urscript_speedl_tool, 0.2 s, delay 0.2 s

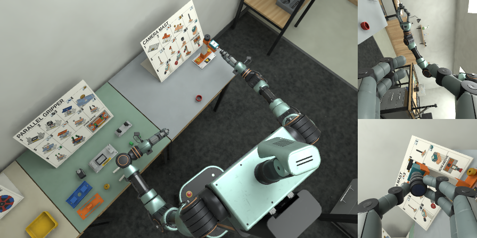R 304 1251 842, -71 -5 71, 27 90 33, 18, tips 0 -19 144, 12 17 146, -12 16 147. L -29 1179 351, 80 0 60, 15 -97 -21, 35, tips 0 27 145, 12 -25 146, -12 -25 147. Base. Camera 1434, 3 94 33, 100 -3 0

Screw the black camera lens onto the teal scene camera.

speedl(in_tool([-0.004, -0.004, 0.024, -0.02, -0.06, 0.01]), a=5) # right
rq_move(250) # right
set_thumb([0.000, 0.000, 0.000]) # right
set_index([0.000, 0.000, 0.000]) # right
set_middle([0.000, 0.000, 0.000]) # right
speedl(in_tool([0.000, 0.000, 0.000, 0.00, 0.00, 0.00]), a=5) # left
rq_move(184) # left
set_thumb([0.000, 0.000, 0.000]) # left
set_index([0.000, 0.000, 0.000]) # left
set_middle([0.000, 0.000, 0.000]) # left
set_base([0.000, 0.000, 0.00])
